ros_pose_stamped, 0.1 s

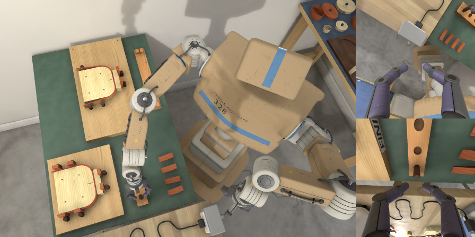R 557 -101 96, 19 28 -94, -84 55 -1, 27, tips 0 -22 146, 0 22 146. L 361 191 333, 0 0 -100, 0 -100 0, 32, tips 0 24 146, 0 -24 147. Base. Camera 604 61 1327, -33 -21 -92, -65 76 6
right_pose: {position: {x: 0.5574, y: -0.1010, z: 0.0957}, orientation: {x: -0.468, y: 0.866, z: 0.080, w: 0.154}}
right_gripper: {position: 0.0272}
right_thumb: {thumb_x: 0.0000, thumb_y: -0.0223, thumb_z: 0.1456}
right_index: {index_x: 0.0000, index_y: 0.0215, index_z: 0.1465}
left_pose: {position: {x: 0.3607, y: 0.1911, z: 0.3327}, orientation: {x: 1.000, y: 0.000, z: -0.001, w: 0.000}}
left_gripper: {position: 0.0316}
left_thumb: {thumb_x: 0.0000, thumb_y: 0.0245, thumb_z: 0.1461}
left_index: {index_x: 0.0000, index_y: -0.0237, index_z: 0.1465}
base: {forward: 0.0000, left: 0.0000, turn_left: 0.000}

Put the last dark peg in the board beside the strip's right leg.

right_pose: {position: {x: 0.5558, y: -0.1031, z: 0.0952}, orientation: {x: -0.468, y: 0.866, z: 0.080, w: 0.154}}
right_gripper: {position: 0.0274}
right_thumb: {thumb_x: 0.0000, thumb_y: -0.0218, thumb_z: 0.1455}
right_index: {index_x: 0.0000, index_y: 0.0211, index_z: 0.1464}
left_gripper: {position: 0.0323}
left_thumb: {thumb_x: 0.0000, thumb_y: 0.0252, thumb_z: 0.1466}
left_index: {index_x: 0.0000, index_y: -0.0241, index_z: 0.1470}
base: {forward: 0.0001, left: 0.0000, turn_left: 0.000}
